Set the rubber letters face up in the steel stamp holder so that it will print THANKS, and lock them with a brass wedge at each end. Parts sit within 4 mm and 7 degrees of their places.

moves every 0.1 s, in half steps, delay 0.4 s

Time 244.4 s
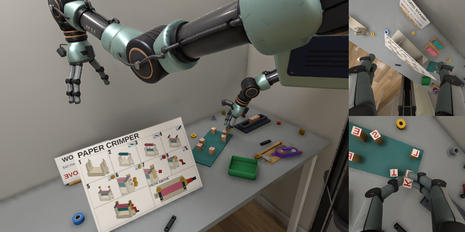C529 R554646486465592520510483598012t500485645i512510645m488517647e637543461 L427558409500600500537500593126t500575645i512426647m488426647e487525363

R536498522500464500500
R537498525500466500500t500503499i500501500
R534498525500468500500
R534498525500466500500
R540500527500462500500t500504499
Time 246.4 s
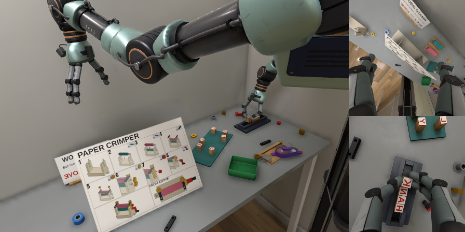C529 R584650509464592482425483564014t500483646i512514646m488516647e631535475 L427558409500600500537500593126t500575645i512426647m488426647e487525363

R501510498
R500510497
R503508497
R503506500
R503504500
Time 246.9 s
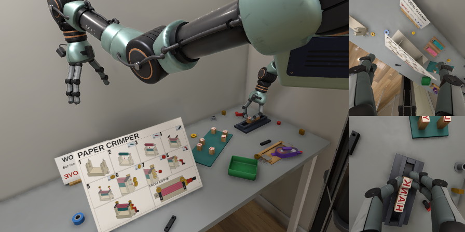C529 R585652509465592484423481561014t500483646i512514646m488516647e630537474 L427558409500600500537500593126t500575645i512426647m488426647e487525363

hold
hold
hold
R501498498t500502500m500498500
R501500498t500501500m500499500
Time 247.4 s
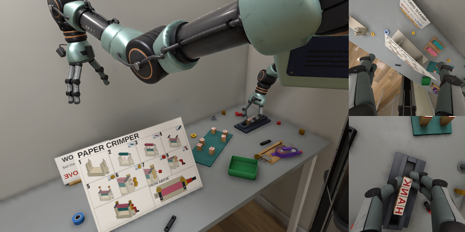C529 R585655509465592484423481561014t500483646i512514646m488516647e629540473 L427558409500600500537500593126t500575645i512426647m488426647e487525363

R500498497t500498500i500502500m500502500
R501492496t500497500i500503500m500503500
R503482497t500496500i500505500m500504500
R498474496500502500500t500495499i500507500m500505499
R479472485500514500500m500503499
R456476475499526502500
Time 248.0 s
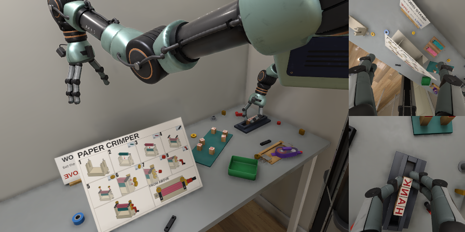C529 R585655509465592484423481561017t500482646i512514646m488518647e630540473 L427558409500600500537500593126t500575645i512426647m488426647e487525363

R443482466499536502500t500499500
R439490463499542502500
R441492462499544502500
R445494466499544502500
R452496471499542502500
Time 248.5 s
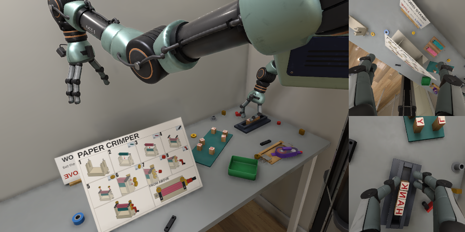C529 R579650506463592488431481570028t500477645i512521646m488522646e633533475 L427558409500600500537500593126t500575645i512426647m488426647e487525363

R453498472499540504500
R454498470500540503500
R454496470499542502500
R452496471499546502500
R447498467500552503500
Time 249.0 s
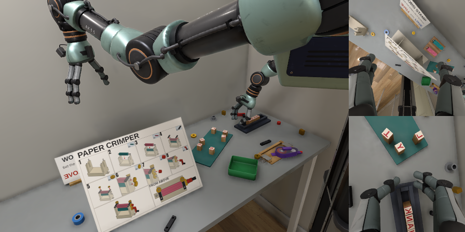C529 R564649498460591502462481591028t500477645i512522646m488522646e635536471 L427558409500600500537500593126t500575645i512426647m488426647e487525363

R435498462500560503500
R429498460502566504500
R426496460503566503500
R423498458503566503500
R422498457502564501500
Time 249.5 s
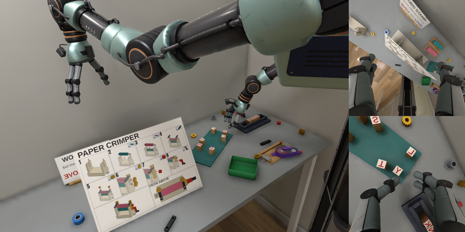C529 R551649491462591518502482598028t500477645i512522646m488522646e633550457 L427558409500600500537500593126t500575645i512426647m488426647e487525363

R420500455502562501500
R423500458503556503500
R432502463503546503500
R450502469502532501500
R468502479500518500500
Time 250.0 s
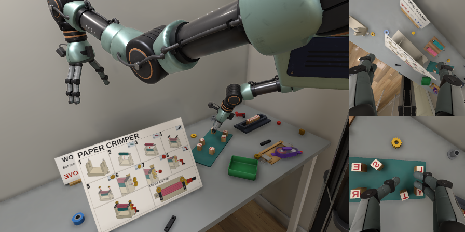C529 R531649481476590538557481580028t500477645i512522646m488522646e613572431 L427558409500600500537500593126t500575645i512426647m488426647e487525363

R482502488500510500500
hold
R498500499
R501500498
hold
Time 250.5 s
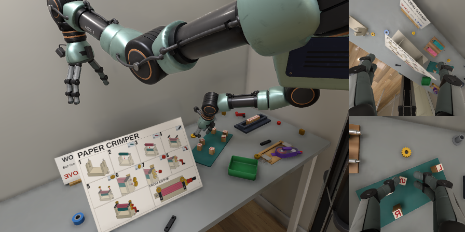C529 R517650474489589544579481559028t500477645i512522646m488522646e595577419 L427558409500600500537500593126t500575645i512426647m488426647e487525363

hold
R501508498
R501518498
R503524500
R501524498
R501520498
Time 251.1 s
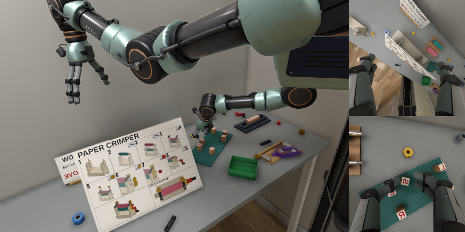C529 R516650474489589544580481558028t500477645i512522646m488522646e595577419 L427558409500600500537500593126t500575645i512426647m488426647e487525363

R501514498
R501506498
hold
hold
Rt500504500i500496500m500497500
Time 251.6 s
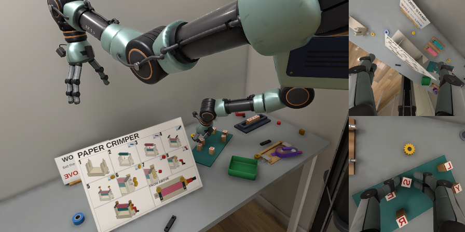C529 R517656474489589544580481558028t500477645i512522646m488522646e593577420 L427558409500600500537500593126t500575645i512426647m488426647e487525363

Rt500505500m500496500
Rt500505500i500496500
Rt500505500i500496500m500496500
Ri500496500m500496500
Rt500503499i500498500m500498500
Rt500510496i500493498m500492498
